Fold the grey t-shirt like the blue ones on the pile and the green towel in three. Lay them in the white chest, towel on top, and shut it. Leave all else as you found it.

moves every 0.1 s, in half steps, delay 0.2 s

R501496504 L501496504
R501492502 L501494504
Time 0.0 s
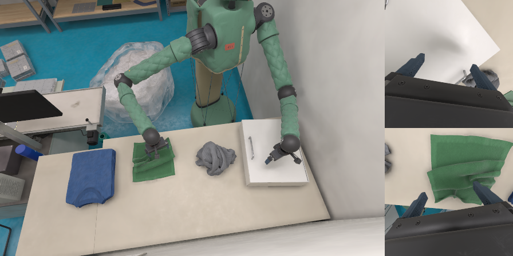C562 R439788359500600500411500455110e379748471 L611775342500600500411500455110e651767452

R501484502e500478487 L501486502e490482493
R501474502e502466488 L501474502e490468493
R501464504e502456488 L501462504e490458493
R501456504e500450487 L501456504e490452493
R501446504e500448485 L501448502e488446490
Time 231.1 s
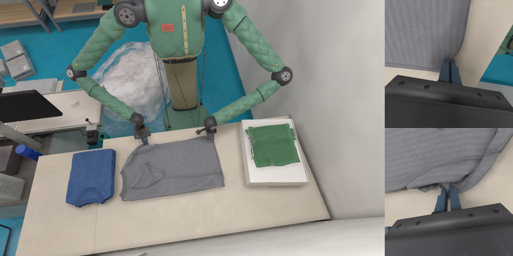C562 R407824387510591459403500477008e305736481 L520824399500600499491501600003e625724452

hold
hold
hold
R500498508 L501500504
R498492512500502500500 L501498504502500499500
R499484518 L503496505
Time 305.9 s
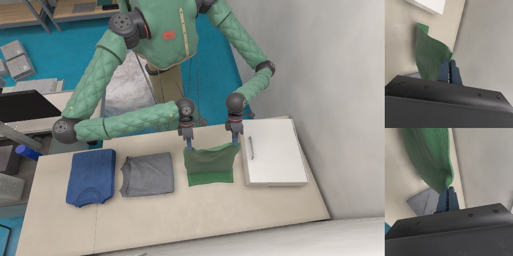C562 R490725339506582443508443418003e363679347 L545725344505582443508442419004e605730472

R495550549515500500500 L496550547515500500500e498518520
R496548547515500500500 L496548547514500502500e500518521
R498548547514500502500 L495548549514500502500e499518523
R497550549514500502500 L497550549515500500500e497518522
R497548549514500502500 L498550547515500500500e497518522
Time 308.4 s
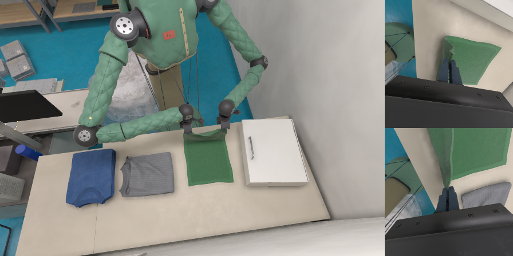C562 R485780387501599490509490401003e366707355 L540780392501599489509489401004e606748503

hold
hold
hold
hold
hold
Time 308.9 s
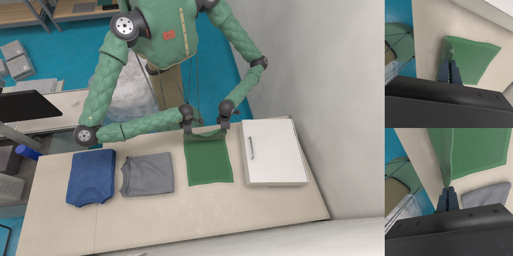C562 R485780387501599490509490401003e366707355 L540780392501599489509489401004e606748503

hold
hold
hold
hold
hold
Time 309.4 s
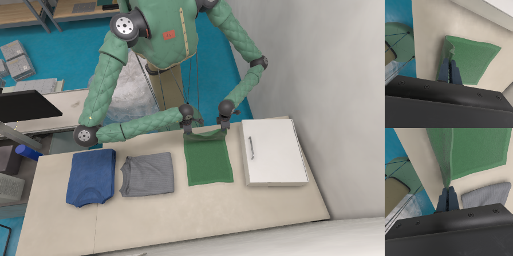C562 R485780387501599490509490401003e366707355 L540780392501599489509489401004e606748503

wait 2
R501500504 L501498504
R500508508504500501500 L499508510506500502500
R498520514510498501500 L499520516510500501500
R497532518515498500500e503508503 L500530519515498500500
R496538520518500501500e503508503 L500536519518498501500
R498536508520500502500 L501536509520500502500
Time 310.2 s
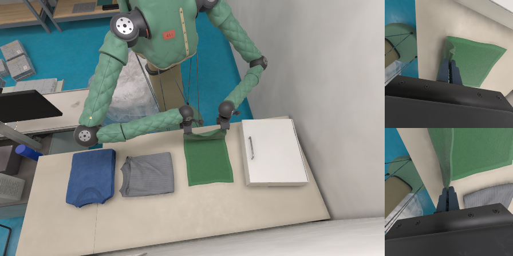C562 R485783388501600495510495401003e366708355 L540783394501600494509494401004e605749503

R501534496522500503500 L503534497522500503500
R501528482522500503500 L503528482522500503500e492484445
R502524471523500501500 L502526471522500503500e501466429
R504524466521500500500 L506524466522500503500e500460425
R504528468520500502500 L504526468522500503500e493464427
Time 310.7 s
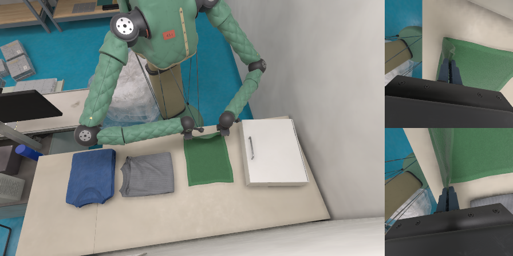C562 R484793387498599514510514402003e365710356 L540793392498599514510514401004e602749496

R503528470518500501500 L505526470518500501500e484476435
R502530471516500501500 L502530471516500501500e479478437
R504530474516500501500 L502532473516500501500e479474437
R504532472516500501500 L502530471516500501500e471480439
R504532472516500503500 L504532472516500501500e463492445
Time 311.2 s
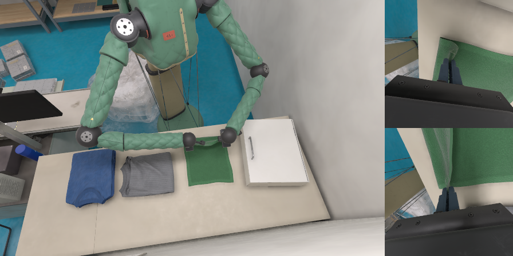C562 R485802377497595532510532406003e366711356 L541802383497594533509533406004e601741479

R502532471516500503500 L502532471516500503500e462486438
R502534471516500503500 L502534471514500502500e464478434
R502534473515500500500 L504534472513500500500e456484438
R502536473512500502500 L504534474513500500500e446496444
R503534476510500501500 L503532476510500501500e444502449
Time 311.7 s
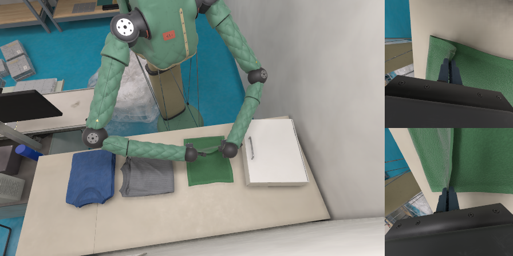C562 R486812368495588547509547412003e371716357 L542812374495588547509547412004e594736464

R504528480508500500500 L502528480508500500500e445502454
R502520486506500502500 L502520486506500500500e453500463
R502508494502500501500 L500508494
hold
hold
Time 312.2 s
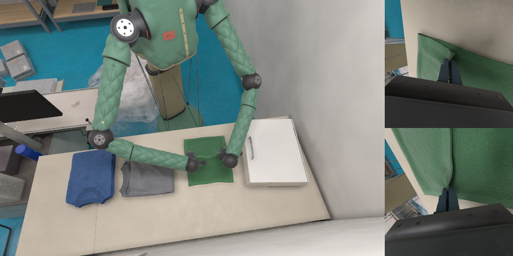C562 R487820362494584554508555417003e377720357 L543820368494584555509555417004e583736454

hold
hold
R500496500502500501515 L499498502500500500514
L502496501499502502500
R501494498 L502494499
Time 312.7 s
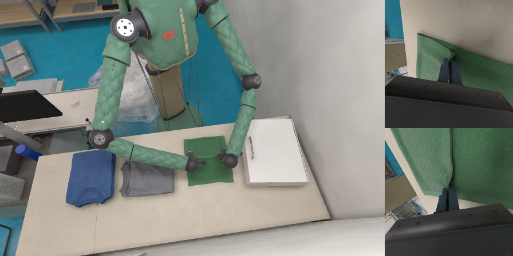C562 R487820362494584554508554416003e377721357 L543820368495584554509555417004e583736454

hold
R501494502
hold
hold
hold
R502492488498502499503 L501492490498500499503
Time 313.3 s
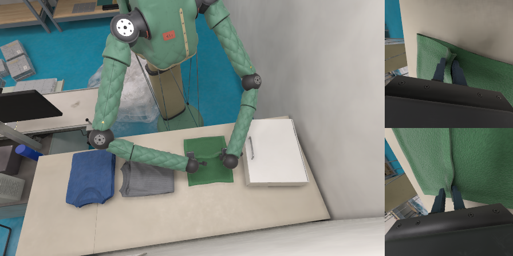C562 R487820362494584555508555417018e377720357 L543820367494584554508555417018e583735454

R502484473496502499524 L501484475496500499524
R502476459494500500500 L503476461494500498500
R504472453490500499500 L506472454490500497500
R505470449482500499500 L508470448482500497500
R504468447475500499500 L506466447475500499500
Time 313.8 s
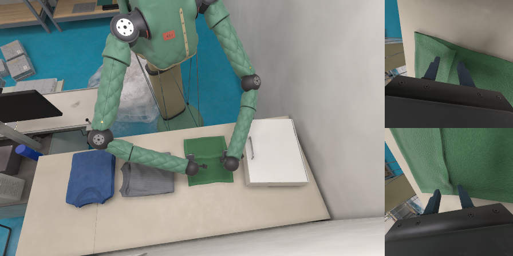C562 R488816354495586552508552415042e377719356 L544817360495586551508552415042e581733450

R504468447473500498500 L506468447473500498500e496476478
R504474447473500498500e509478486 L506474447473500498500e492478477
R504484445473500498500e512482487 L506482445473500498500e486484479
R504494445475500499500 L507494444473500498500e477490478
R505506443475500499500 L507508442475500499500e468496475
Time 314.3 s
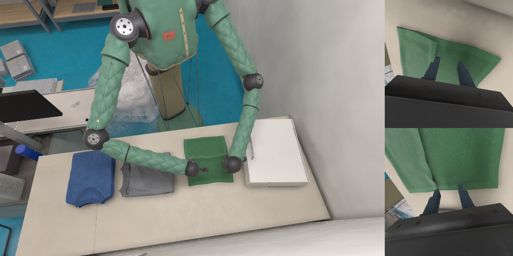C562 R489809339497595531509531405042e376712353 L546809345497595531509531405042e583727447

R504516445475500499500 L507516442475500499500e462500474
R504522447476500497500 L507522444476500497500e460502473
R504522445476500497500 L506522445476500497500e458502473
R503518457480500498500 L505518457480500498500
R504510468485500500500 L506512468485500500500
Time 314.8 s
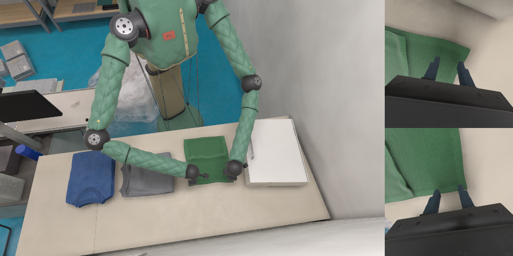C562 R490814323499600509509509401042e377710352 L548814328500600509510509401042e579726443

R502502486492500500500 L505504485492500500500
R501498496
hold
hold
R501510502 L502512501
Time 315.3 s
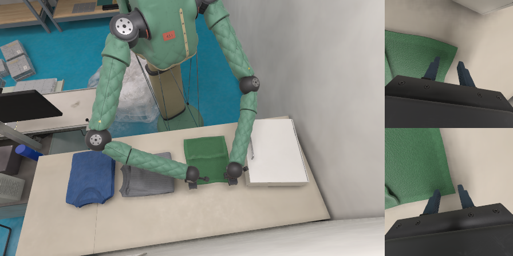C562 R491816316500600500509500400042e379711352 L549816321500600500510500400042e576727442

R499524502 L502524499
R499530502 L503530497
R500526500 L506524495
R501514502500498500500 L504514501
hold
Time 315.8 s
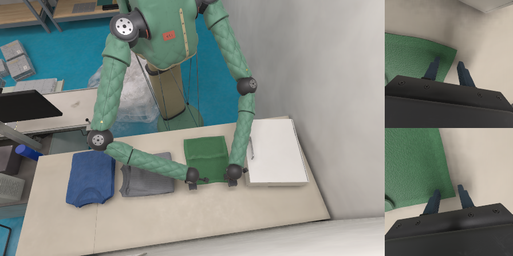C562 R490822316500600500509500400042e380713353 L549822320500600500510500400042e573728441

L501496504
R499496502
hold
R499500502 L499498502
R501502502 L499500502
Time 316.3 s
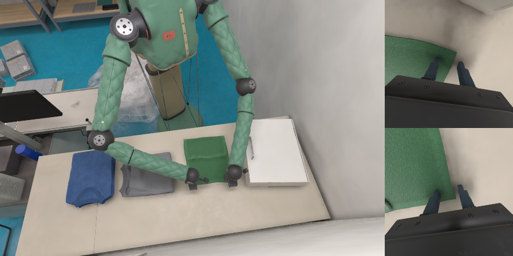C562 R490823316500600500510500401042e381714353 L550824320500600500510500400042e571729440

R501502502 L501502504
R499500502 L501502504
R499502504 L501504504
hold
L501502502
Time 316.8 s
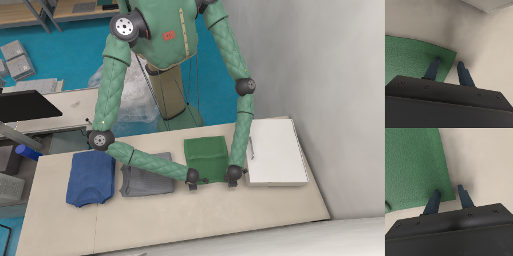C562 R490824316500600500510500401042e381714353 L550824320500600500510500400042e571729440

R501502502
L501502504
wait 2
R501500504499500502492 L500502506498500501491
R500500508 L500502508
R501502511498500499483 L501502511500500500483
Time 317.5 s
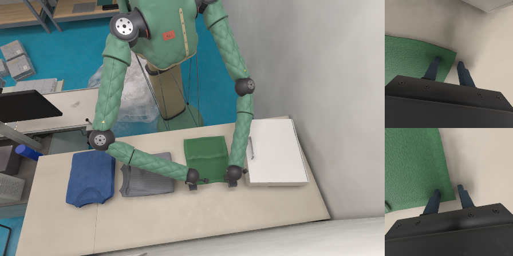C562 R490824316500600500510500401042e382715353 L550824320500600500510500400042e570729440

R498500512 L500502513
R498502512498500499492 L500502513498498499492
R498502512 L500502513
R499502510500500500493 L500504513499500502492
R498502512 L500504515
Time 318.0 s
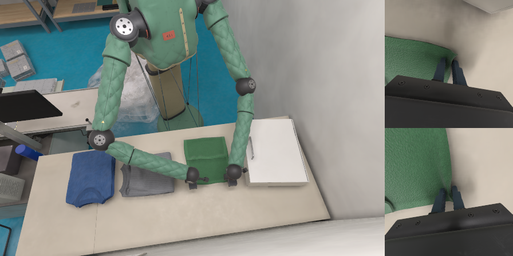C562 R490824318500600500510500401016e381715353 L549824322500600500510500400017e572730441

R498502512500500500495 L500504515500500500495
R498502512 L500504513
R499504510 L501504511
hold
R500502506
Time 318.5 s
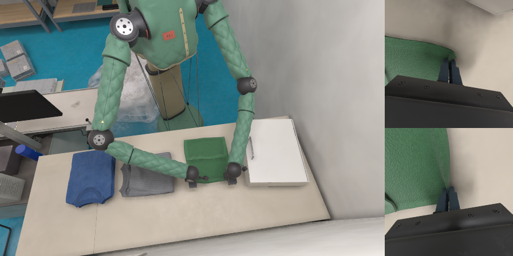C562 R490824319500600500510500401004e380715354 L549824324500600500510500400005e574731443

hold
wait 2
R498490512504500501500 L500492513504500501500
R498476520508500502500 L500478521506500500500
R498462527510502501500 L498462529508500500500
R498452535510502501500 L497450537510500501500
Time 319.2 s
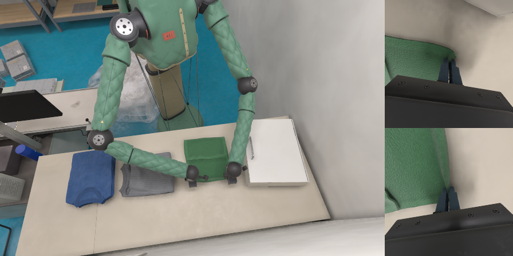C562 R490823321500600502510502401004e380715353 L549823325500600502510502401005e575731444

R497448539508500500500 L498448541510500501500
R496450541 L496452541
R497454539504500501500 L498454541504500501500e520490508
R498456539504500501500 L498456541504500501500e522488509
R498458539 L498458541502500501500
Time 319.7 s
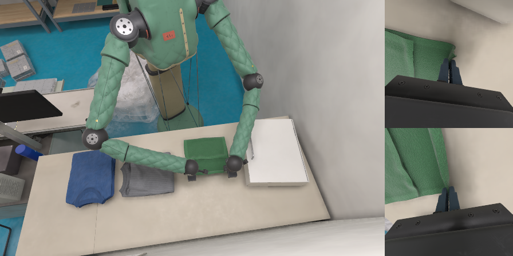C562 R489811330499600508509508401004e375711353 L548811335499600508510508401005e583730449

R498462541498500499500 L497462543498500499500
R497462543494500500500 L497460545494500500500
R495462543492500500500e495488496 L496462547494500500500
R497464545492500500500 L495466549492500500500
R497468545492500500500 L496470547492500500500
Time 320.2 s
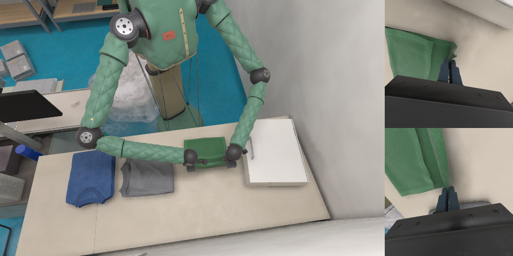C562 R488801341499600506509506401004e369707353 L547801346500600506510506401005e595728458

R497476545487500500500 L498476547487500500500
R496482547484500499500 L495482549484500499500e531504543
R497490551480500498500 L497490551480500498500e531506549
R497498551477500499500 L497498551478500497500e527512554
R497506551477500499500 L497506551477500499500
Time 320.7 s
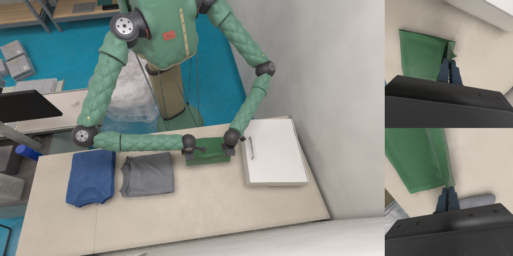C562 R487794353501600494509494401004e365705354 L546794358501600493510493401005e605729472

R497512549478500497500 L495512549479502500500
R496518547480500498500 L497518545482502499500
R495524549480500498500 L497526545480500498500
R497526545480500498500 L496528547480500498500
R497528545481500500500 L496526547480500498500e508518555
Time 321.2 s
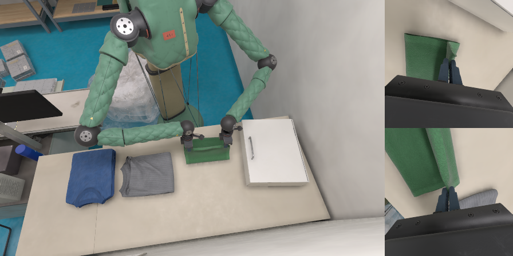C562 R486798366502596474509474404004e365710356 L545798371503596474509474404005e612733489

R497528545481500500500 L497528545482500499500e507518552
R497528543482500499500 L497530543484500499500e503520551
R497532543484500497500 L498534541484500499500e499522552
R496536541485500500500 L498534541484500499500e497520549
R497534539485500500500 L496536541485500500500e496520547
